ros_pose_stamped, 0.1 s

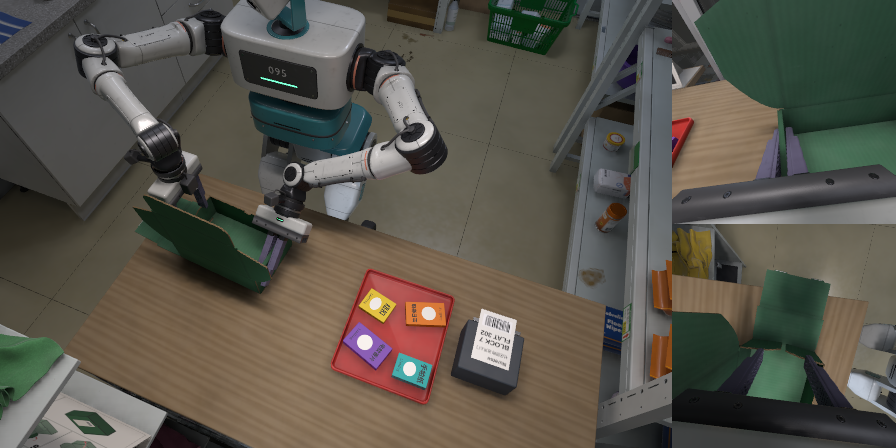R 483 -99 84, 1 0 -100, -100 2 -1, 75. L 559 121 36, 81 -7 -59, -9 -100 0, 9. Base. Camera 933 464 1004, -50 -20 -84, -36 93 -1
right_pose: {position: {x: 0.4826, y: -0.0987, z: 0.0840}, orientation: {x: -0.699, y: 0.715, z: -0.004, w: 0.005}}
right_gripper: {position: 0.0746}
left_pose: {position: {x: 0.5587, y: 0.1214, z: 0.0363}, orientation: {x: 0.890, y: -0.041, z: 0.453, w: 0.020}}
left_gripper: {position: 0.0086}
base: {forward: 0.0000, left: 0.0000, turn_left: 0.000}

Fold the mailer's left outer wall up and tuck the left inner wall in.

right_pose: {position: {x: 0.4817, y: -0.0999, z: 0.0660}, orientation: {x: -0.702, y: 0.712, z: 0.001, w: -0.003}}
right_gripper: {position: 0.0759}
left_pose: {position: {x: 0.5605, y: 0.1261, z: 0.0103}, orientation: {x: 0.891, y: -0.038, z: 0.452, w: 0.016}}
left_gripper: {position: 0.0066}
